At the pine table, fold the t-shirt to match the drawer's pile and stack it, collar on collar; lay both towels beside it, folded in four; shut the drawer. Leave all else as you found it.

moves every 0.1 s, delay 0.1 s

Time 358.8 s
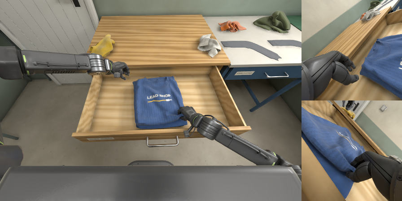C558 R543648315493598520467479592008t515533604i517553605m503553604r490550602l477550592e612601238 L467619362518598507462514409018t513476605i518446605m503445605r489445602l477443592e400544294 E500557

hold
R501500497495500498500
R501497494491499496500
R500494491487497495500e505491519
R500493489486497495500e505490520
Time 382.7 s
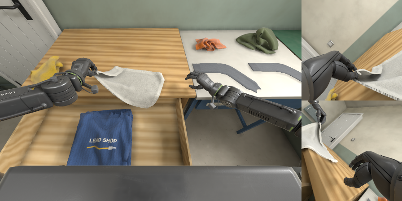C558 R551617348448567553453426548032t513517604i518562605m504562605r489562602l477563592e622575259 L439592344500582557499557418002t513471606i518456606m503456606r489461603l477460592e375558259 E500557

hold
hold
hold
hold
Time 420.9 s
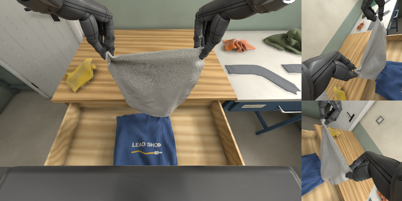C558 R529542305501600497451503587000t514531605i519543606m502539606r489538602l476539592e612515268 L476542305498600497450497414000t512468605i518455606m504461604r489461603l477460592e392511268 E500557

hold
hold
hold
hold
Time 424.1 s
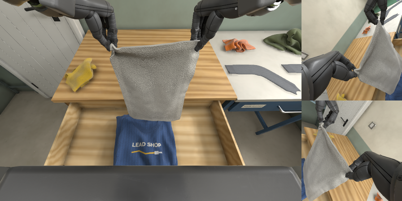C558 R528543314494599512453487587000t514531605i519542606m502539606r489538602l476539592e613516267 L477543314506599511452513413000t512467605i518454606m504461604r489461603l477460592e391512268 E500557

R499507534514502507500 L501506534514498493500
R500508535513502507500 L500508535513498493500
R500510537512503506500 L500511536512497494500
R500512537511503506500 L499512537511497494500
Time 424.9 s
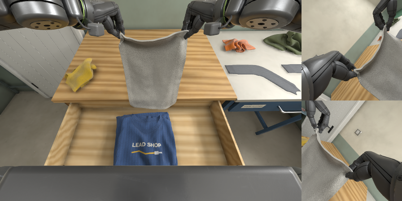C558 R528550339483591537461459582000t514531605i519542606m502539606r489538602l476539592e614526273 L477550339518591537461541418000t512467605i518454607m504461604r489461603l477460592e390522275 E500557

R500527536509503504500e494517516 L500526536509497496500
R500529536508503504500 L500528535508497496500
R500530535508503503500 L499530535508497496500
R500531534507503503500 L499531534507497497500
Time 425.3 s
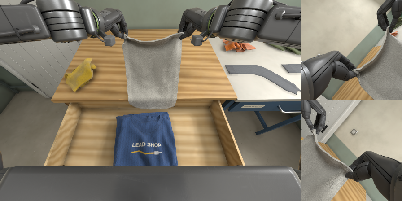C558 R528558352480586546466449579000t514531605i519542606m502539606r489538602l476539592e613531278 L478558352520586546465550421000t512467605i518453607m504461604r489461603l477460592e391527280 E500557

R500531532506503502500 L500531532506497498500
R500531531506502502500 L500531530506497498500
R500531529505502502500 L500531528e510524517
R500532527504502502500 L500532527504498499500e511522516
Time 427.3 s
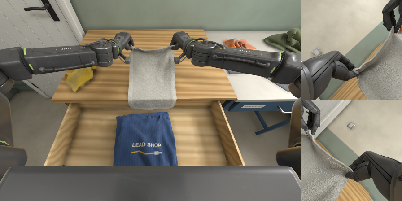C558 R528586379479578558474438574000t514531605i519542606m502539606r489538602l476539592e604553291 L478586379521579558473562426000t512466604i518453607m504461604r489461603l477460592e401550294 E500557

hold
R500500505 L500499505501500499500
R500500511501500500500 L500500511
R500500516 L500500516
R500500517 L500500517501500500500
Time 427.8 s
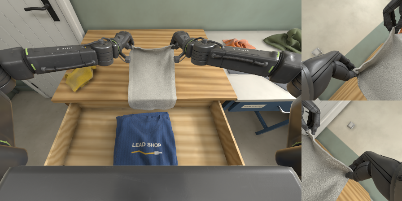C558 R528586381479578559474438574000t514531605i519542606m502539606r489538602l476539592e603553292 L478586381522578558473562426000t512466604i518453607m504461604r489461603l477460592e401550295 E500557

R500500518502500501500 L499500517502500500500
R500499517 L500500517502500499500
R500499517502500501500 L500500517502500499500
R500500516 L499500517
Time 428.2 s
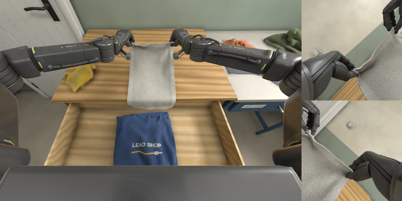C558 R528586387479577560474437573000t514531605i519542606m502539606r489538602l476539592e600554294 L478587387522577559473563427000t512466604i518453607m504461604r489461603l477460592e404552297 E500557

R500500512 L500500512
R500500506501500500500 L500499506501500500500e506499504
hold
hold
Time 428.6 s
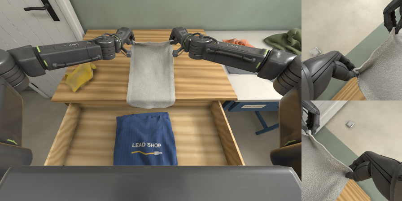C558 R528587391478577560474436572000t514531605i519542606m502539606r489538602l476539592e598555296 L478587391522577560474564428000t512466604i518453607m504461604r489461603l477460592e406552298 E500557

hold
hold
hold
hold
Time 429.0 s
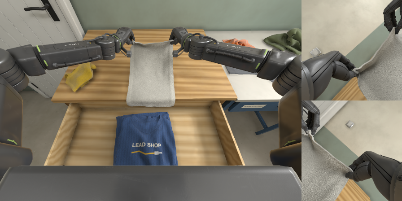C558 R528587391478577561474436572000t514531605i519542606m502539606r489538602l476539592e598555296 L478587391522577560473564428000t512466604i518453607m504461604r489461603l477460592e407552299 E500557

hold
hold
R500499503 L500500503
R501499508 L500500507
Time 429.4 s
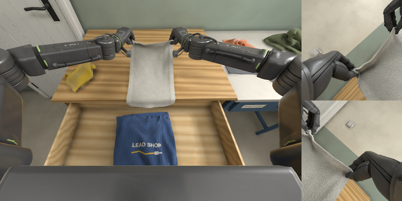C558 R528587391478577561474436572000t514531605i519542606m502539606r489538602l476539592e598555296 L478587391522577560473564428000t512466604i518453607m504461604r489461603l477460592e407552299 E500557

R501500511 L501501511
R500500511 L500501511
R500500507 L500500508
R500499502 L500499502
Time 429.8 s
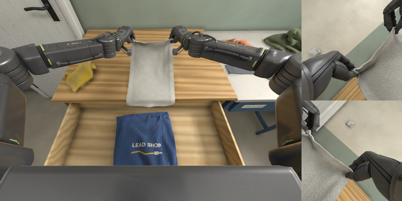C558 R528587395478577561474436572000t514531605i519542606m502539606r489538602l476539592e596555297 L478587395522577560473564428000t512466604i518453607m504461604r489461603l477460592e409552300 E500557

R500497489 L500497489
R500495478e511496493 L500495477
R500494469e516496489 L500493469
R500493465e518496487 L500493466
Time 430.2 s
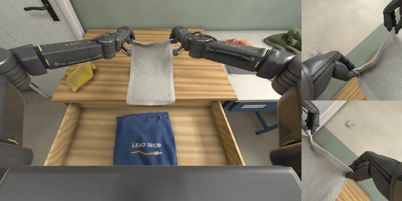C558 R528586391478576561474436572000t514531605i519542606m502539606r489538602l476539592e597555296 L478586391522577560474564428000t512466604i518453607m504461604r489461603l477460592e407552299 E500557

R500494465e517497487 L500493465
R500494464e516498487 L500494464
R500494462e518497485 L500494461
R500494458e518498484 L500494458e483495486
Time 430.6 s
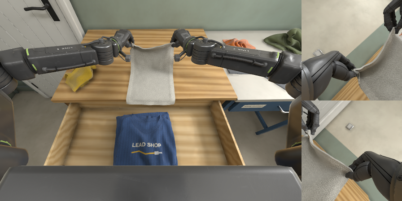C558 R528584380478576561474435572000t514531605i519542606m502539606r489538602l476539592e603554292 L478584380522576561474565428000t512466604i518453607m504461604r489461603l477460592e401551295 E500557

R501494455e518498483 L500494455e484496486
R501496454e517499483 L499496455e485497486
R501505457500499500500e515504484 L499505457500501499500e485504487
R501516460501499501500e514512484 L499515460501501499500
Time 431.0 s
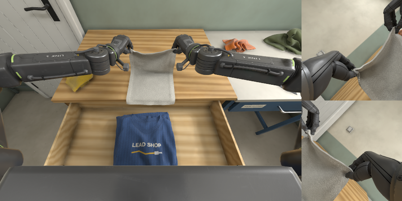C558 R529583366478576561474435572000t514531605i519542606m502539606r489538602l476539592e609553286 L478583366522576561474565428000t512466604i518453607m504461604r489461603l477460592e395550290 E500557

R501524463501498501500 L499523463502502499500
R500527464502498501500 L499527464
R501527464502498501500 L499528464502502499500
R501527464502498501500 L499528464502502499500
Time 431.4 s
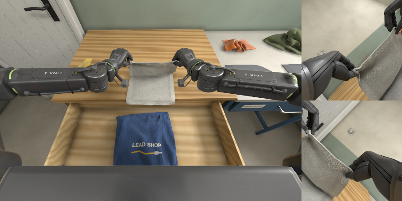C558 R529590354477575562473434570000t514531605i519542606m502539606r489538602l476539592e613558281 L477590354524575562473566430000t512466604i518453607m504461604r489461603l477460592e391555286 E500557

R501528465502498501500 L499528465502502499500
R501529467502497501500 L500528467502503499500
R501529469502497501500e505516487 L499529469502502499500e495519489
R500529470503498501500e504516488 L500529470502502499500e496518491
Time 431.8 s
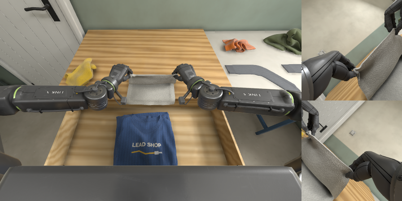C558 R529599343474573563472432568000t514531605i519542606m502539606r489538602l476539592e616565276 L477600343526573563472568432000t512466604i518453607m504461604r489461603l477460592e388562282 E500557

R500529470503498501500e503516489 L499530470503502499500e497518490
R500529470503498501500 L500529470503502499500
R501526474 L499526473502502499500
R501522478502499501500 L500522477502501499500
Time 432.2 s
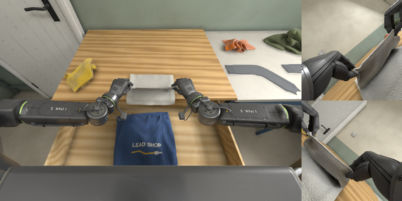C558 R529609333472571565472429565000t514531605i519542606m502539606r489538602l476539592e617570272 L477609334528571565471571435000t512466604i518453607m504461604r489461603l477460592e387569278 E500557

R501519481 L499519481
R500518483 L500517484
R500512488 L500512488
R500506493
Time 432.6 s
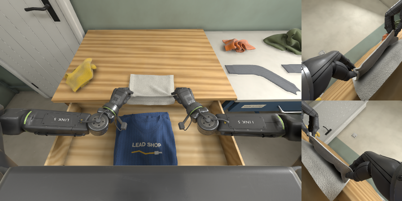C558 R529616327471570566472428564000t514531605i519542606m502539606r489538602l476539592e618575269 L477616328529570565472572436000t512466604i518453607m504461604r489461603l477460592e387574276 E500557

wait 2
R500500499
hold
R500501497501500501500 L499501498501500499500
R501503494502500501500 L498503496502500499500
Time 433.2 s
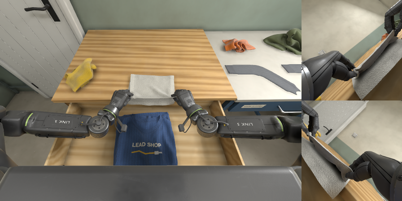C558 R529617327471570566472428564000t514531605i519542606m502539606r489538602l476539592e618576268 L477617326529570565472572436000t512466604i518453607m504461604r489461603l477460592e387575275 E500557

R501506490503500501500 L497505493503500499500
R501507489504500501500 L496505492504500499500
R501508488504500502500 L496506491504500498500
R501507488504500502500 L496506492504500498500
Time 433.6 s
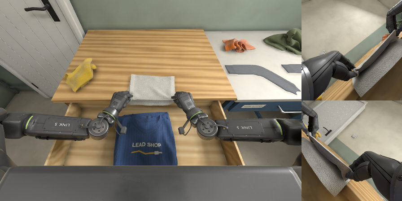C558 R529618324471567568473426562000t514531605i519542606m502539606r489538602l476539592e618577267 L476618325530568567472574438000t512466604i518453607m504461604r489461603l477460592e387576274 E500557

R501506489 L496505493
R501503493502500501500 L497503495502500499500
hold
L499500499
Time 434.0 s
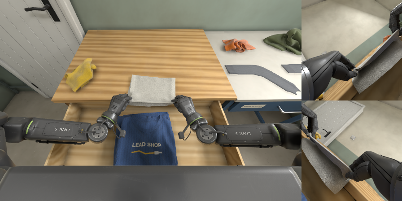C558 R529620321469564570474424559000t514531605i519542606m502539606r489538602l476539592e617580266 L475620323531565570474576441000t512466604i518453607m504461604r489461603l477460592e386578272 E500557

hold
hold
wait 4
R499489510498500499500 L502490510498500501500
R498479522496501498500e500485513 L503480521496499502500e501484513
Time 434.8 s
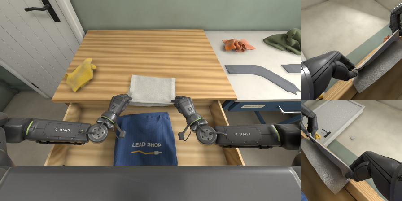C558 R529621321469564570474423559000t514531605i519542606m502539606r489538602l476539592e617580265 L475620323532564570474577441000t512466604i518453607m504460604r489461603l477460592e386578272 E500557

R497470531494501497500 L505472530494499503500
R496466535494501497500 L505469533494499503500
R496464535494501498500 L505467533494498503500
R497464535495502498500 L504466532495498502500
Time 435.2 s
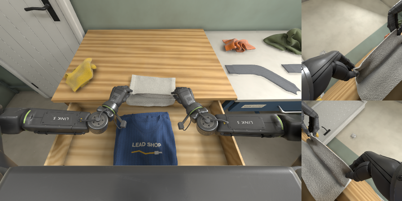C558 R529613330472569567473427563000t514531605i519542606m502539606r489538602l476539592e617574270 L476613331529569567473573437000t512466604i518453607m504460604r489461603l477460592e387572276 E500557

R498463536496502498500 L503466533496498502500
R498463537496502498500e494475519 L502466534496498501500e505475515
R499464538497502499500e492475519 L501467535497498501500e506475515
R499466539497502499500e491476519 L501468536497498501500e508475515
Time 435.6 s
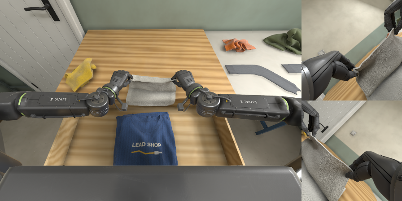C558 R528601342475573563473432568000t514531605i519542606m502539606r489538602l476539592e616567276 L477602343526573563472568432000t512466604i518453607m504460604r489461603l477460592e389565281 E500557

R499471541e489480519 L500472538e509479514
R499475543e488482519 L500475540499499501500e512481515
R499478546 L501479541
R499481547 L500481542
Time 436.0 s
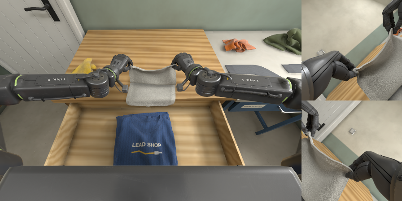C558 R528592356476575562473434570000t514531605i519542606m502539606r489538602l476539592e613560282 L477593355524575561473566430000t512466604i518453607m504460604r489461603l477460592e391558286 E500557

R500484547 L500484542
R500486546 L500486541
R500490544 L500490539e516492515
R499494541 L500493536
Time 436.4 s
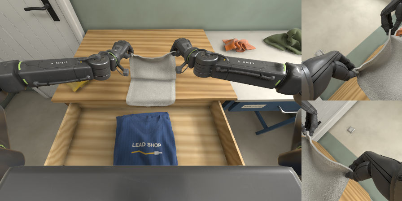C558 R528587371476575561473434570000t514531605i519542606m502539606r489538602l476539592e608557288 L478588369524575561473566430000t512466604i518453607m504460604r489461603l477460592e396554290 E500557

R500498539 L499496534
R500501537e478499518 L499499532
R500503536 L500500531
R500503535 L500501531
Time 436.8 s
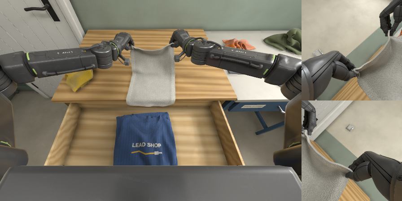C558 R528586385476575562473434570000t514531605i519542606m502539606r489538602l476539592e601556293 L478587381524575561473566430000t512466604i518453607m504460604r489461603l477460592e401553295 E500557

R500504535 L499500530
R499503533 L499500528
R499502523 L499499520
R500501512
